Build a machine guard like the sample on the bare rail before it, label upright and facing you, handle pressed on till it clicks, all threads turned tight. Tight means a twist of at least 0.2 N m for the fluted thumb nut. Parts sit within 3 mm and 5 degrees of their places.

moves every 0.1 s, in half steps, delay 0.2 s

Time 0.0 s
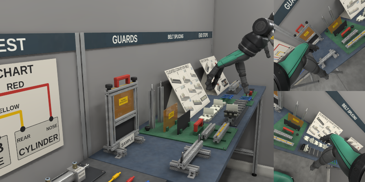C513 R634527557500600500423500564096t515488623i521606624m504606625r487607622l472604602e718502592 L572546462501600500577500436096t515512623i521394624m504394625r487393622l472396602e628555398

hold
R502492499 L502494499
R504478498e491496504 L504478498e495490504
R503460497501500502500e488486503 L503460497501500502500e496474506
R503444497e489474500 L502442499e496458506
R504442498e491468495 L504444498e495450504
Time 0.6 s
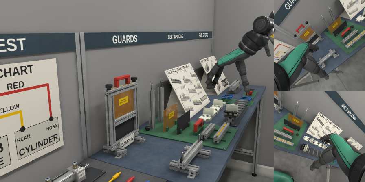C513 R635524557500600500423500564096t515488623i521606624m504606625r487607622l472604602e718502592 L572543462501600500577500436096t515512623i521394624m504394625r487393622l472396602e628554398

R502446499e495466493 L502444499e497450503
R498460501e498468494 L498458501e501458502
R496466502e498470496 L496464502e501462502
R497464503e497470497 L497466503e499464503
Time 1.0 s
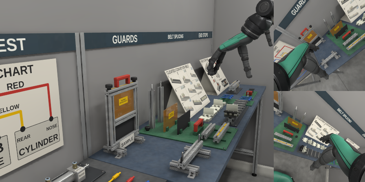C513 R635512556500600500423500564096t515488623i521606624m504606625r487607622l472604602e716496591 L573532461500600501577500437096t515512623i521394624m504394625r487393622l472396602e627545399

R499472503499500498500e498472501 L499472503499500498500e500472504
R499488503e497486503 Le497490508
Re497500503 L498498501
hold
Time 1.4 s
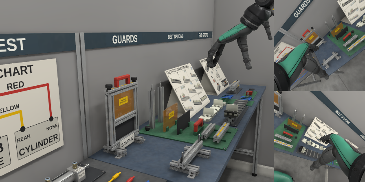C513 R635506557500600500423500564096t515488623i521606624m504606625r487607622l472604602e716490591 L572526462501600500577499436096t515512623i521394624m504394625r487393622l472396602e627538399

hold
hold
hold
B500502500
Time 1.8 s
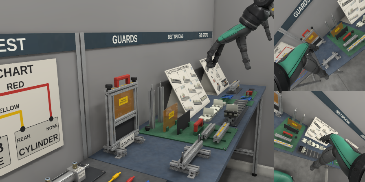C513 R634507557501600500423501564096t515488623i521606624m504606625r487607622l472604602e715490591 L572527462501600500577499436096t515512623i521394624m504394625r487393622l472396602e626538400

L502498499 B501506501
B503514502
B505522504
B507530505
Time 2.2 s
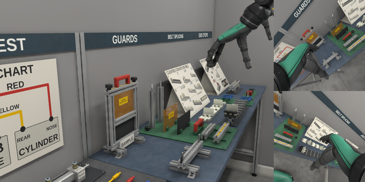C513 R634507556500600500423500564096t515488623i521606624m504606625r487607622l472604602e714490590 L572526461501600500577499437096t515512623i521394624m504394625r487393622l472396602e626538399

B509536507
B510543507
B511549508
B512554509
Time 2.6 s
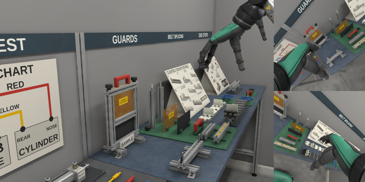C513 R622507547500600500422500563096t515488623i521606624m504606625r487607622l472604602e704490584 L561526451501600500578499438096t515512623i521394624m504394625r487393622l472396602e618538392

B513558511
B514563511
B515566511
B515569511
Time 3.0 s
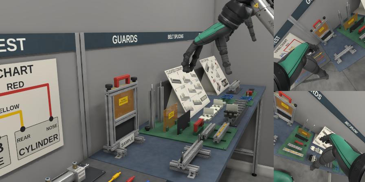C513 R603507531500600500421500561096t515488623i521606624m504606625r487607622l472604602e685490570 L545526433501600500580499440096t515512623i521394624m504394625r487393622l472396602e604538376

B515569512
B515570512
B516569512
B515569512
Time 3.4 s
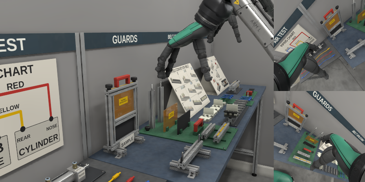C513 R580507509501600500419501558096t515488623i521606624m504606625r487607622l472604602e661490552 L524526410501600500582499442096t515512623i521394624m504394625r487393622l472396602e586538355

B515566511
B514563511
B514559510
B512555510
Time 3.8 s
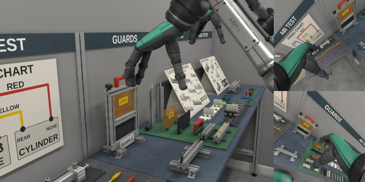C513 R557507487501600500417501556096t515488623i521606624m504606625r487607622l472604602e637490532 L505526386501600500584499445096t515512623i521394624m504394625r487393622l472396602e568538333

B511550508
B510544507
B509537506
B507530506
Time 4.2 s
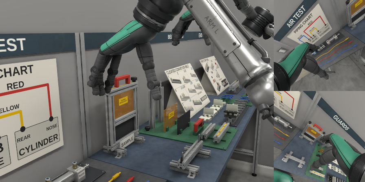C513 R540507469501600500415501553096t515488623i521606624m504606625r487607622l472604602e617490516 L491526367501600500585499447096t515512623i521394624m504394625r487393622l472396602e554538315

B505522504
B503515502
hold
hold
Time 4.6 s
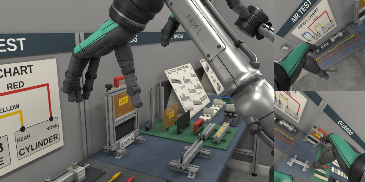C513 R531507460501600500415501552096t515488623i521606624m504606625r487607622l472604602e607490506 L483527357501600500586499448096t515512623i521394624m504394625r487393622l472396602e546538305

hold
hold
hold
hold
